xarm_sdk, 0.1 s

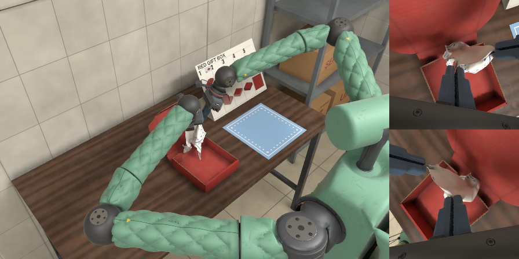R 730 -46 221, 16 48 -86, 85 -51 -13, 2. L 726 39 222, 34 -28 -90, -57 -82 4, 2. Base. Camera -81 777 1214, 53 -51 -68, -70 -72 0
right.set_servo_cartesian([729.9, -46.3, 220.9, -171.4, -29.5, 55.0])
right.set_gripper_position(16)
left.set_servo_cartesian([726.0, 38.6, 221.5, 177.3, -26.3, -33.6])
left.set_gripper_position(17)
base.move(0.0, 0.0, 0.0)

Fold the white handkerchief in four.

right.set_servo_cartesian([734.4, -46.9, 221.7, -171.9, -29.9, 55.3])
right.set_gripper_position(41)
left.set_servo_cartesian([730.3, 38.8, 223.3, 177.7, -26.7, -33.7])
left.set_gripper_position(36)
base.move(0.0, 0.1, 0.0)
